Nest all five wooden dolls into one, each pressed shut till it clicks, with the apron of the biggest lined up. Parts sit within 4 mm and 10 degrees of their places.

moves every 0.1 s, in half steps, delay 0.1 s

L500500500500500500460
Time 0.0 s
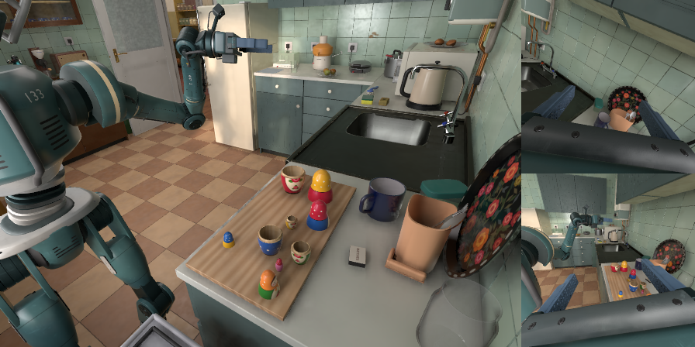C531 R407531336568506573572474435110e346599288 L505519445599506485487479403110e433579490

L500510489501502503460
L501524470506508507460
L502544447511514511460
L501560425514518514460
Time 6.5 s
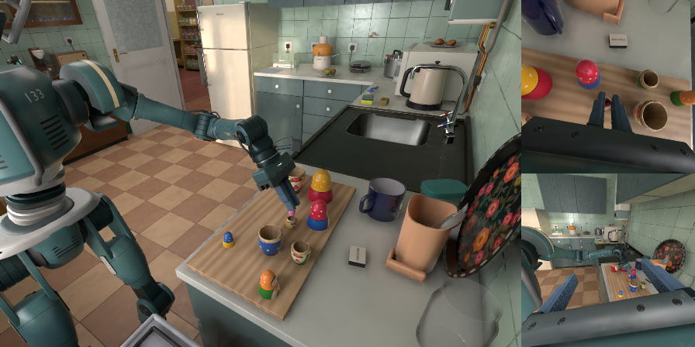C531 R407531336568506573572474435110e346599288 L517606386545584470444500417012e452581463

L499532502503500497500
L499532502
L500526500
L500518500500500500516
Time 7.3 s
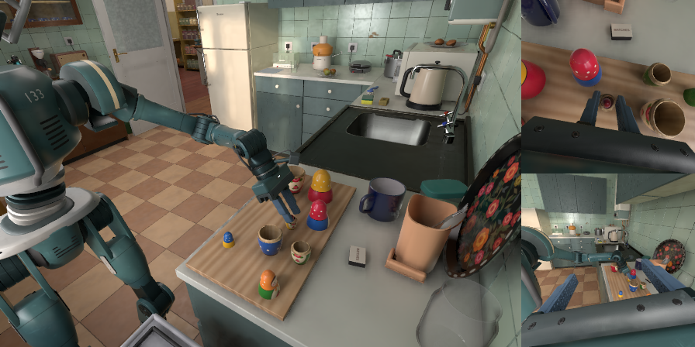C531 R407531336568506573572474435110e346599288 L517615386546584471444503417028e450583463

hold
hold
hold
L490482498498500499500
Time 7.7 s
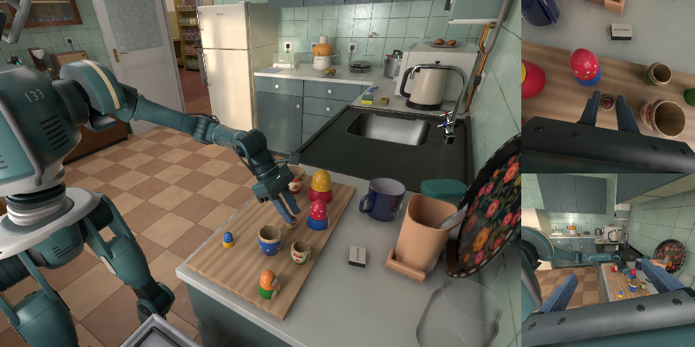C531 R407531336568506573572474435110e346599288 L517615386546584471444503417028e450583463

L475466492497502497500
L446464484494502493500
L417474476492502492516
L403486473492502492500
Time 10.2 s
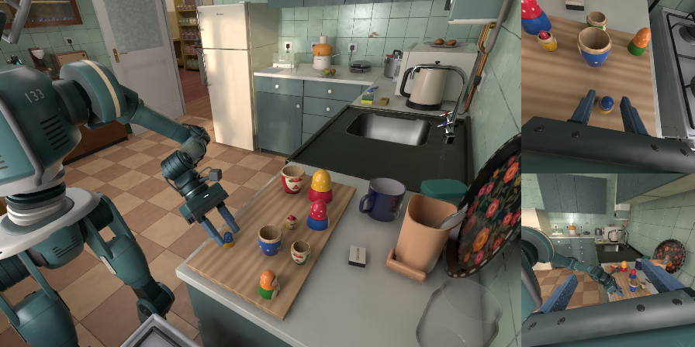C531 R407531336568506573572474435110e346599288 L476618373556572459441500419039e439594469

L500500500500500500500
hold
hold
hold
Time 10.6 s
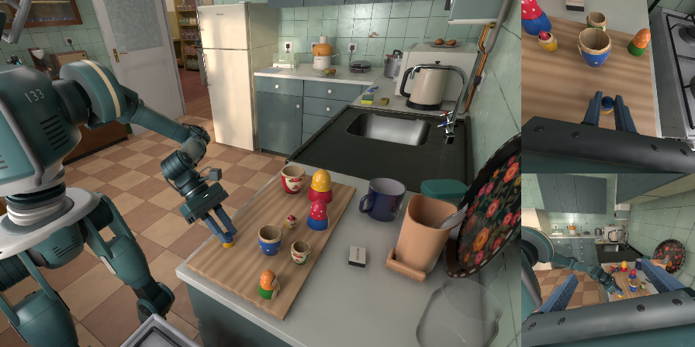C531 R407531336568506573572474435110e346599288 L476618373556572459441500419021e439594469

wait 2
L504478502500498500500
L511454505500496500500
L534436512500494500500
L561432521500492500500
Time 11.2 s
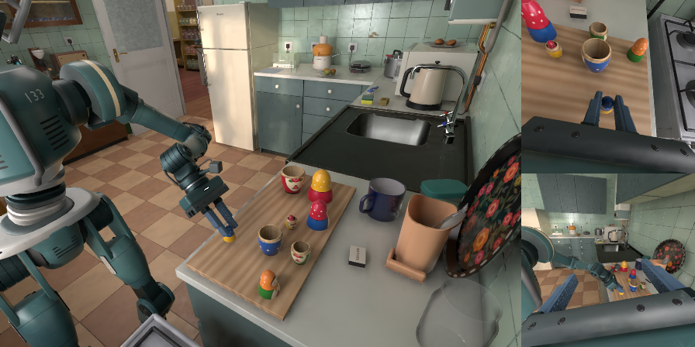C531 R407531336568506573572474435110e346599288 L478611373557572460443500418021e440593468

L584448528500490500500
L598472534500490500500
L604492536500490500500
L604502536500490500500
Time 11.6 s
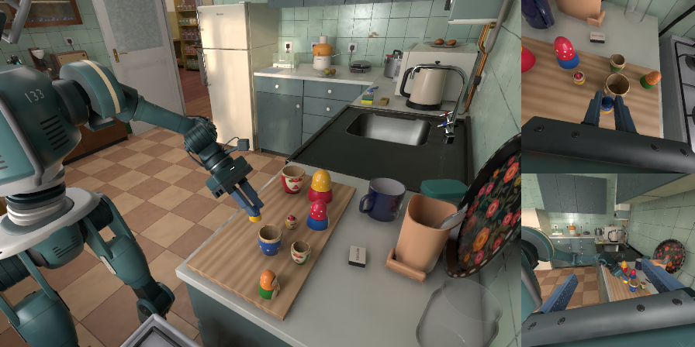C531 R407531336568506573572474435110e346599288 L499602381559572465449500414021e446586469

L589506530501492498500
L570510525501494498500
L545512516
L525512508498498499500
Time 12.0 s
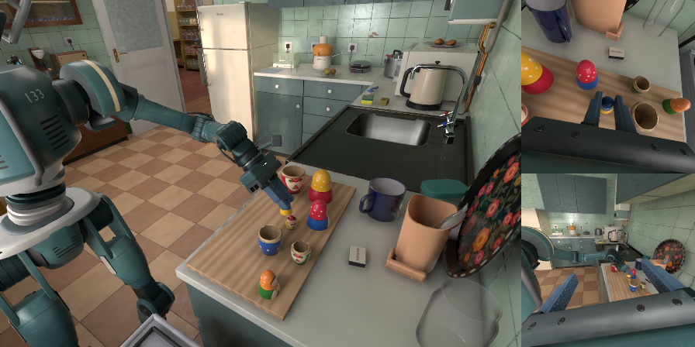C531 R407531336568506573572474435110e346599288 L515604386561572467453500412021e447584468

L511510505500498500500
hold
L500502500
hold
hold
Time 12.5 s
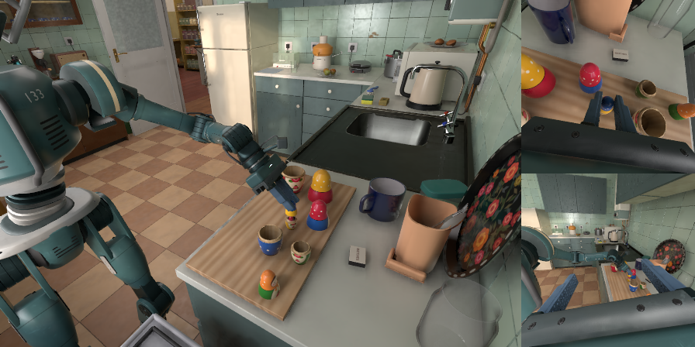C531 R407531336568506573572474435110e346599288 L517605386562572468454500411021e447584468

L500510500
L500520500
L500522500
L501516498499500497500
L500514500
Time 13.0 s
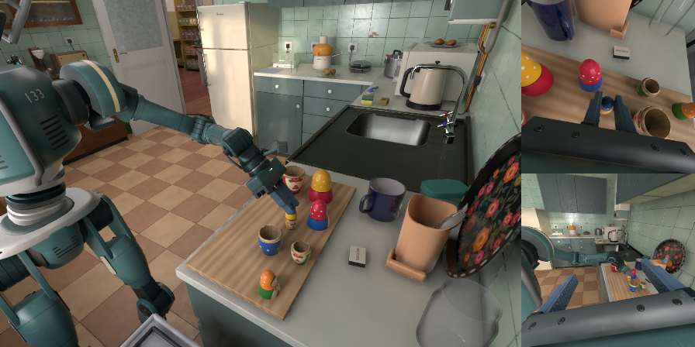C531 R407531336568506573572474435110e346599288 L517608386562572468454500411021e447585468

L498512499500500500500
L500510500
L500510500
L500512500
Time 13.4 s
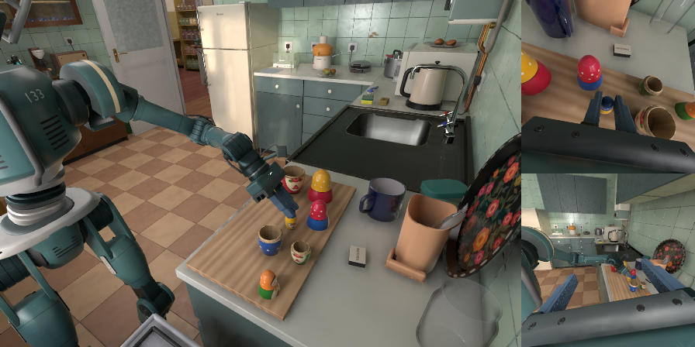C531 R407531336568506573572474435110e346599288 L517611386562571468454500411021e446586468

L500516500
L500520500
L499524502
hold
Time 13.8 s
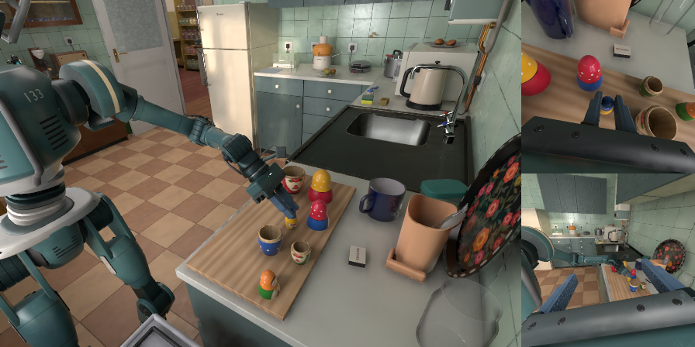C531 R407531336568506573572474435110e346599288 L517611386563570467454500411021e445587468

hold
L499504502
L499486497
L504460476501502503500
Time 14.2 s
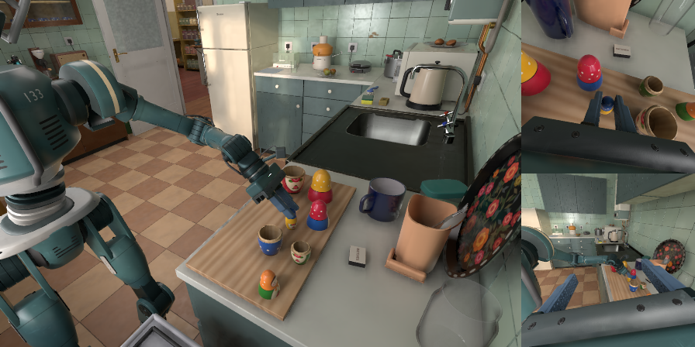C531 R407531336568506573572474435110e346599288 L517611386563570467454500411021e445587468

L506438448500504500500
L507444421501506498500
L508458406499506497500
L508472408499506497500
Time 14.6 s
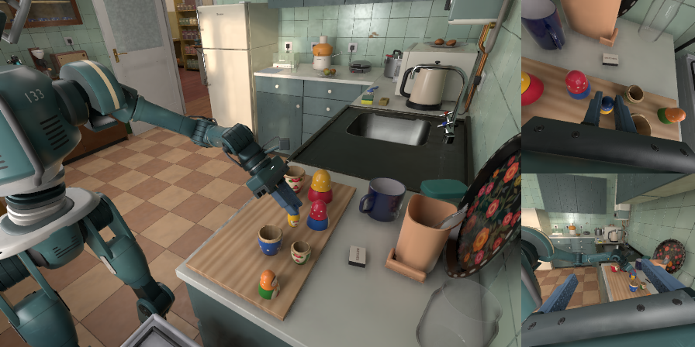C531 R407531336568506573572474435110e346599288 L518600373561571466451500413021e452585454

L507482425
L505492450498502499500
L503502473
L501506487500502500500
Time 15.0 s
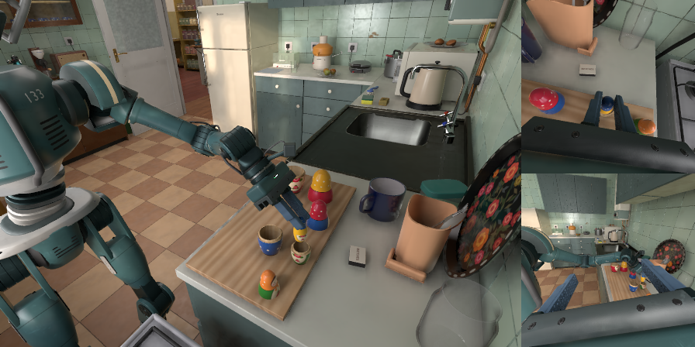C531 R407531336568506573572474435110e346599288 L519597360561571464449500414021e455585444

L500506496
hold
hold
hold
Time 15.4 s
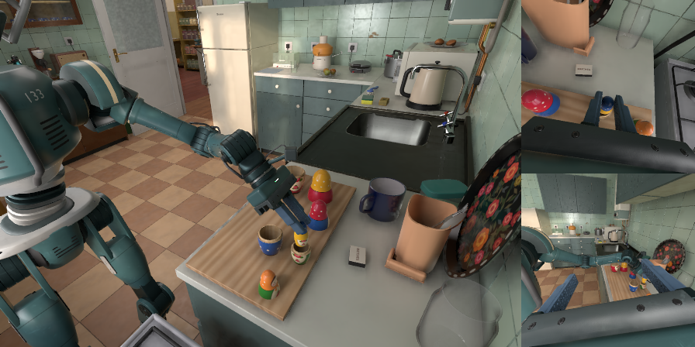C531 R407531336568506573572474435110e346599288 L519598359561571464448500414021e455585442

hold
L500516500498500499500
L502532501
L502544501
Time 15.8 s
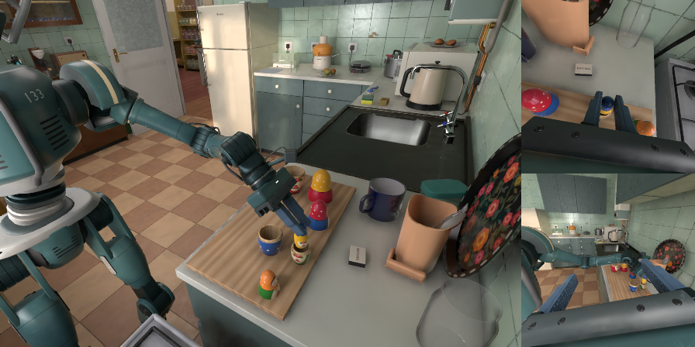C531 R407531336568506573572474435110e346599288 L519601359561570463448500414021e454586443

L500544500
L498536499
L500526500499500502517
L500514500
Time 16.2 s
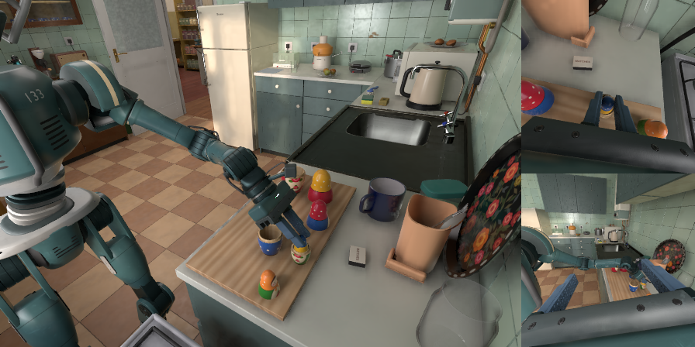C531 R407531336568506573572474435110e346599288 L519609359561570463448499414021e452589444

L500504500500500500500
hold
hold
hold
L496480498500502500500
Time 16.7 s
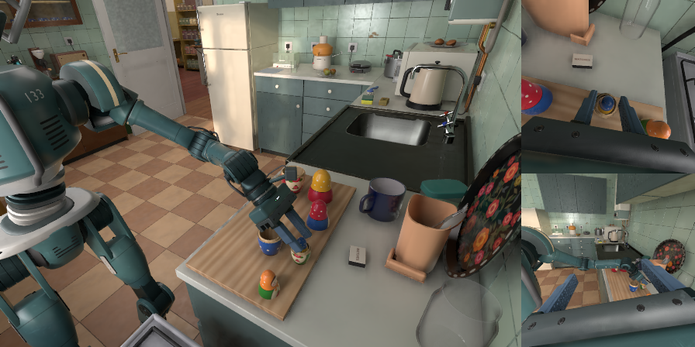C531 R407531336568506573572474435110e346599288 L519610359561570463448499414038e452589444

L490460492
L471450475500504500500
L447458454500506500516
L433478442500506500500
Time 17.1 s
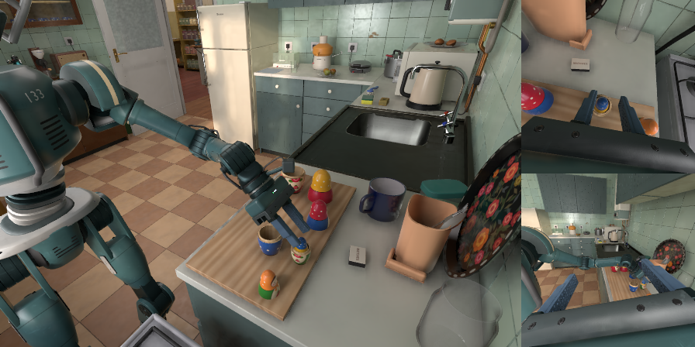C531 R407531336568506573572474435110e346599288 L515602355560570461446499416038e453587441

L429502441500506500500
L437518448
L453520461500504500500e495506481
L471518475e503496493
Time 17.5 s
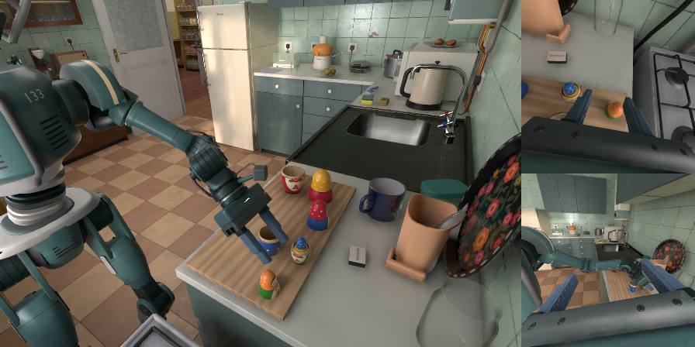C531 R407531336568506573572474435110e346599288 L501602344559570459443499418054e452590434

L486512488e506492500
L493510495
L498504499500502500500
hold
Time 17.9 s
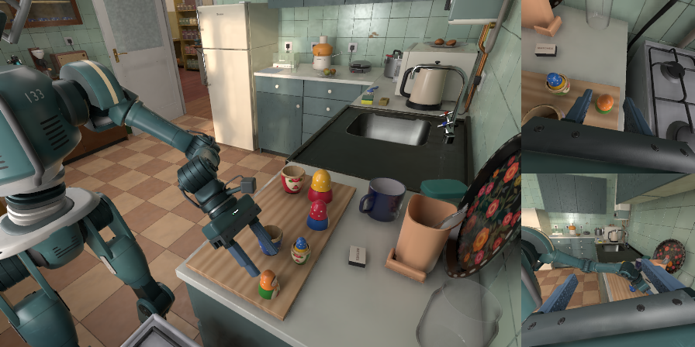C531 R407531336568506573572474435110e346599288 L498605341558570459443499418054e452589434

L500502500
hold
hold
L506512496
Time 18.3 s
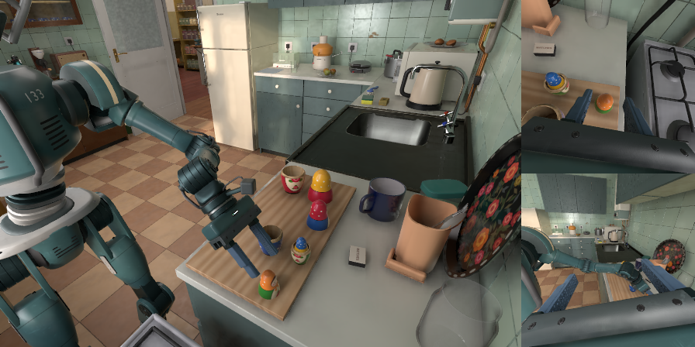C531 R407531336568506573572474435110e346599288 L498605341558570458442500419054e452589435

L509524493
L509534493
L507536494
L506534496
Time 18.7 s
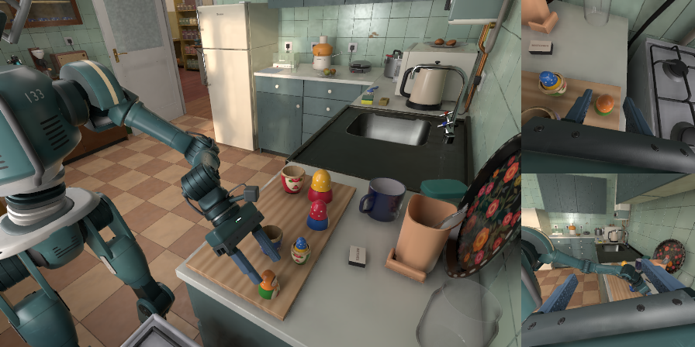C531 R407531336568506573572474435110e346599288 L500611340558570458442500419054e451591434

L505524498
L503514499
hold
hold
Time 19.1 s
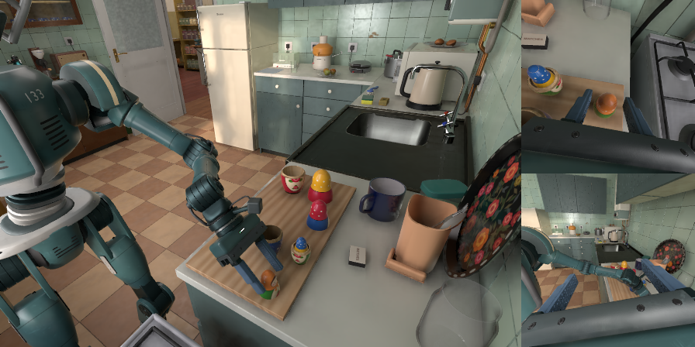C531 R407531336568506573572474435110e346599288 L500615339558570458442499419054e450592434

L500500500500500500465
hold
hold
hold
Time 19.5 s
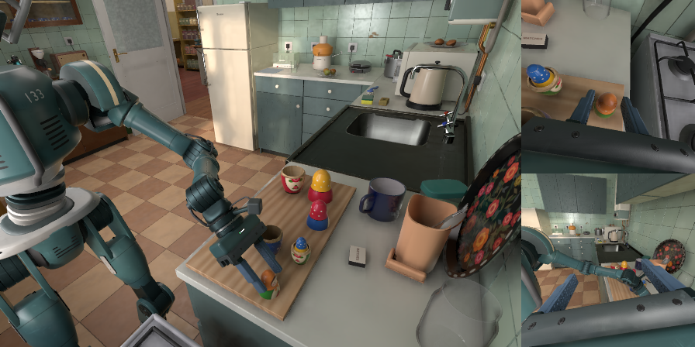C531 R407531336568506573572474435110e346599288 L500615339558570458442499419037e450592434

hold
hold
hold
hold
L503478503500498500500
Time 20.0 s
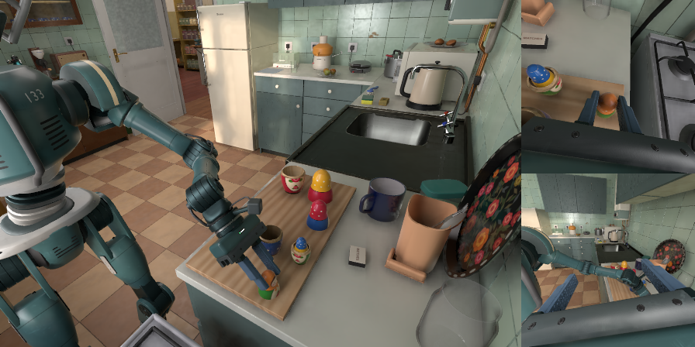C531 R407531336568506573572474435110e346599288 L500615339558570458442499419031e450592434

L508456508500496500500
L523434523500496500500
L538428539500494500500
L553434554500494500500
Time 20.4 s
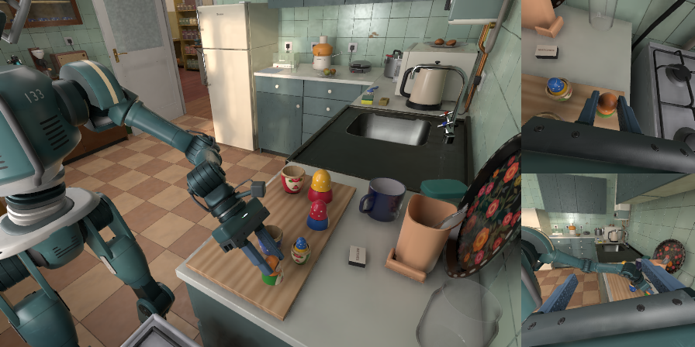C531 R407531336568506573572474435110e346599288 L505603344559570460445499417031e454587435

L560452564500494500500
L557468560500494500500
L547482548500496500500
L532492533
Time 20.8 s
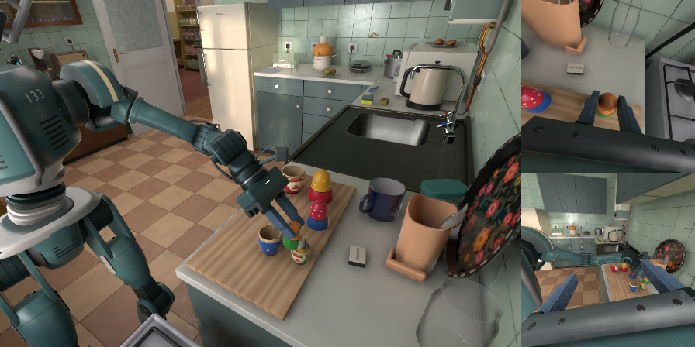C531 R407531336568506573572474435110e346599288 L515595355561570462448499415031e456583441

L518502518500498500500
L508506508
L503504503
hold
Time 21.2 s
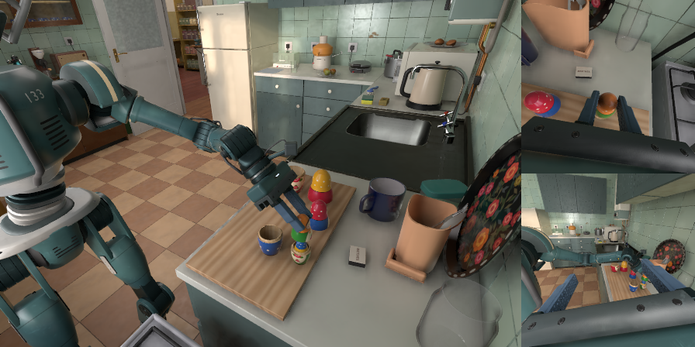C531 R407531336568506573572474435110e346599288 L519596359561570463449499414031e456582444

L500502500
hold
hold
L498510499
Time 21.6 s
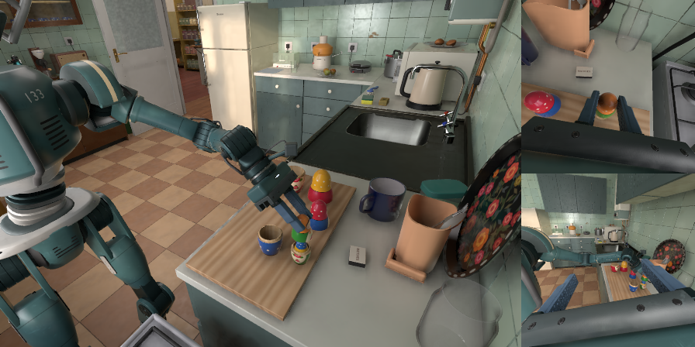C531 R407531336568506573572474435110e346599288 L519596359561570463449499414031e456582444

L498520499
L500530500
L500532500
L500528500
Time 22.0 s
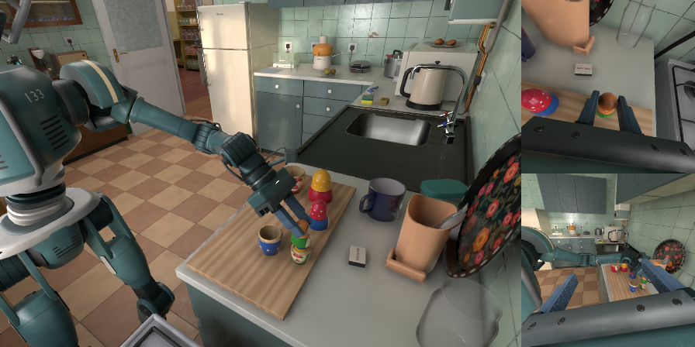C531 R407531336568506573572474435110e346599288 L519601359561570463449499414031e455584445

L500520500
L498516499
L500512500
L500510500
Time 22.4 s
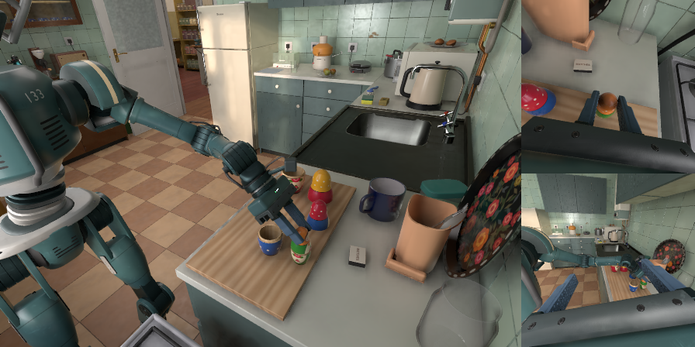C531 R407531336568506573572474435110e346599288 L519605358561570463449499414031e454585445

L500510500
L500512500
L500516500500500500500
L500520500
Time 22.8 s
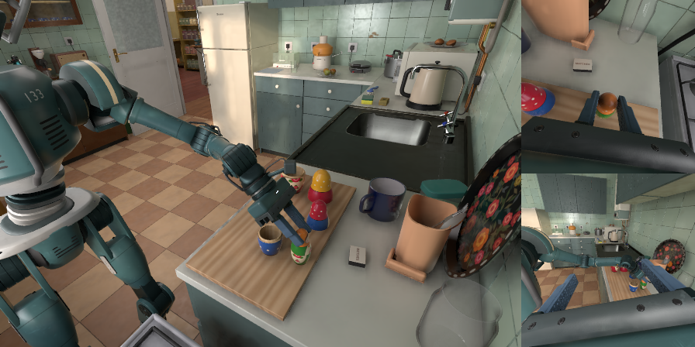C531 R407531336568506573572474435110e346599288 L519606358562569462449499414031e454586445

L499524502
hold
hold
L500508500
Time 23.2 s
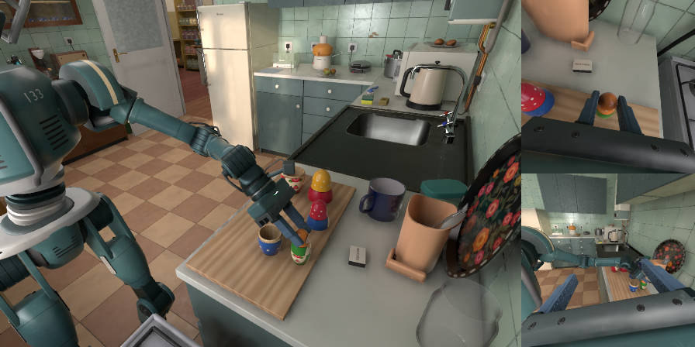C531 R407531336568506573572474435110e346599288 L519606358562568462448499414031e454586445

L500490500
L500462500
L497434503
L484418508
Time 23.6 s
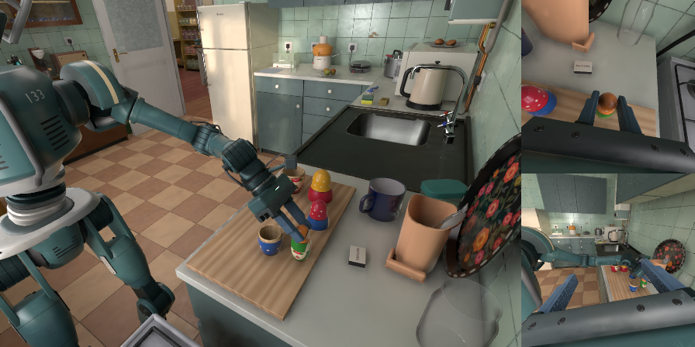C531 R407531336568506573572474435110e346599288 L519599359561570463449499414031e456583445

L472418515501500498500
L453440524
L437472532500502500500
L439500531
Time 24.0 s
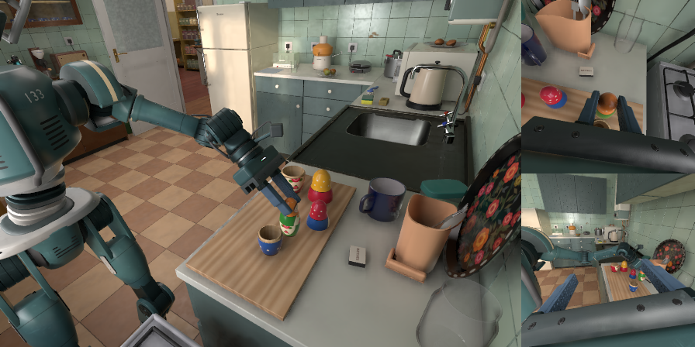C531 R407531336568506573572474435110e346599288 L511587362562569463448500414031e457580447

L453510524
L472514515500500500500
L487514505
L495510502
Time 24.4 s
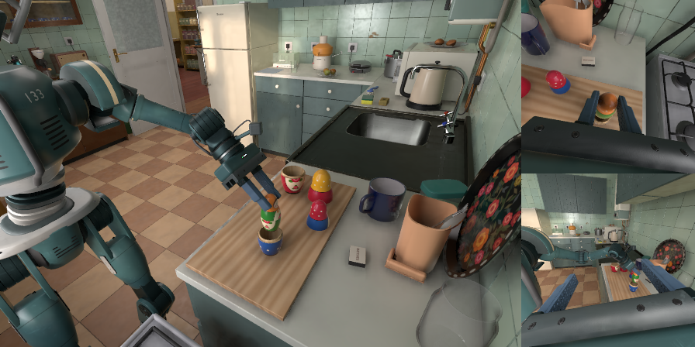C531 R407531336568506573572474435110e346599288 L502589367562569462448500415031e454581455

L497506501
hold
hold
hold
L500516500
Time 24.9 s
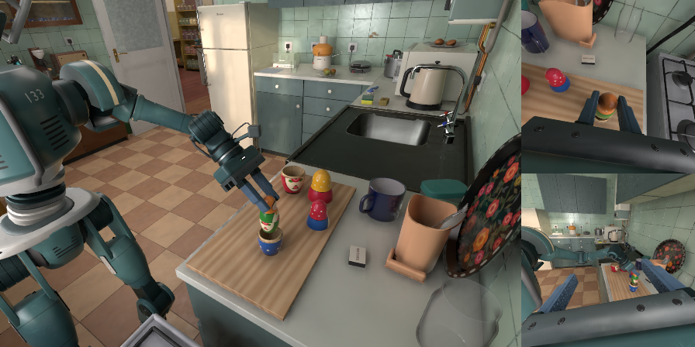C531 R407531336568506573572474435110e346599288 L502589367561569462448500415031e454582456

L500530500498500499500
L500540500
L500542500
L500544500
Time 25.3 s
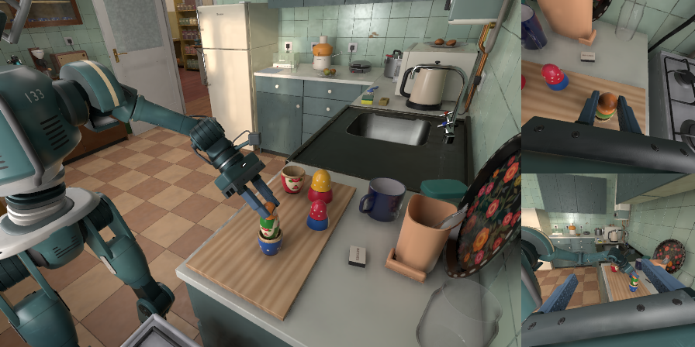C531 R407531336568506573572474435110e346599288 L502596367562569462448499415031e452585457

L500540500
L500532500
L500522500500500500517
hold
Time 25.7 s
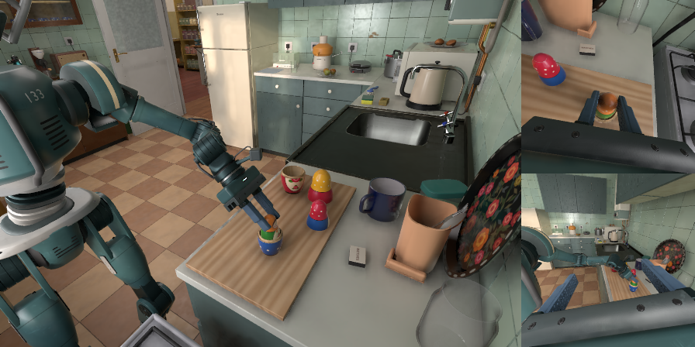C531 R407531336568506573572474435110e346599288 L502604367562569462448499415032e450587458

L500502500
hold
hold
hold
L502480501500498500500
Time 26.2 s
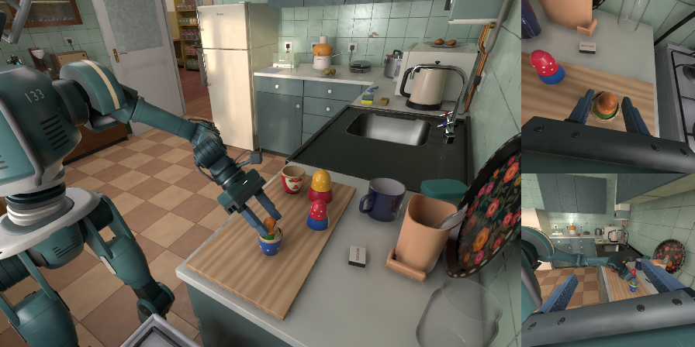C531 R407531336568506573572474435110e346599288 L502604367562569462448499415048e450587458

L508458506500494500500
L527442520500490500500
L546442536501486503516
L567464553501484503500
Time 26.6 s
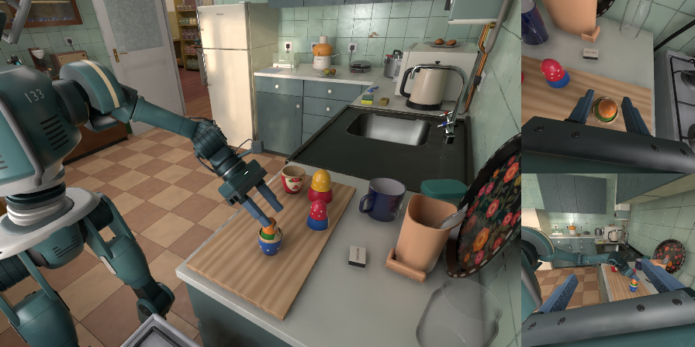C531 R407531336568506573572474435110e346599288 L506595370564569465452499412048e453583457

L578494563501484503500
L582514564502486501500
L577524560502486501500
L564528550500488500500
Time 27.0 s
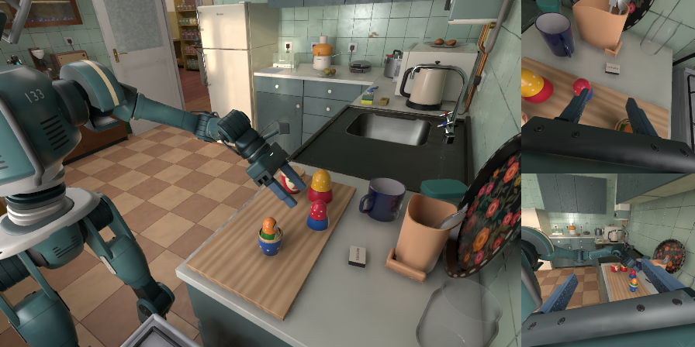C531 R407531336568506573572474435110e346599288 L520593381566570472461499408064e453580460

L547524539500490500500
L529518525
L514514512500496500500
L506510507
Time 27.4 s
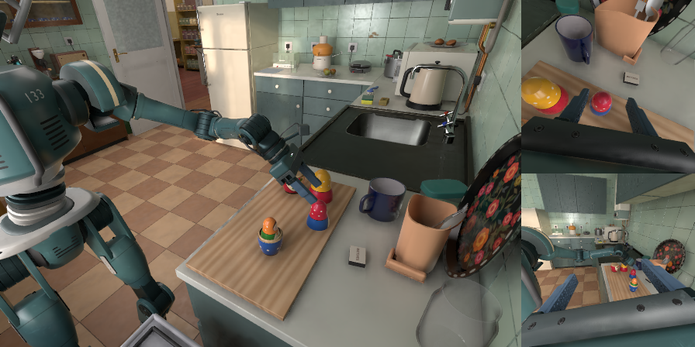C531 R407531336568506573572474435110e346599288 L532599390567571477468499405064e453580462

L502506501
hold
hold
hold
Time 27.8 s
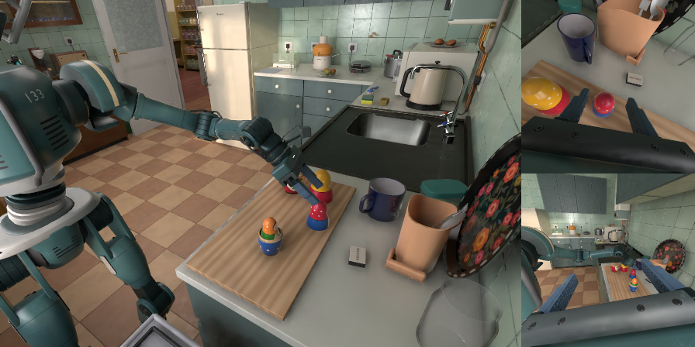C531 R407531336568506573572474435110e346599288 L532600390567571478469499405064e453580462

L505516498
L510532498
L510544498
L510544498
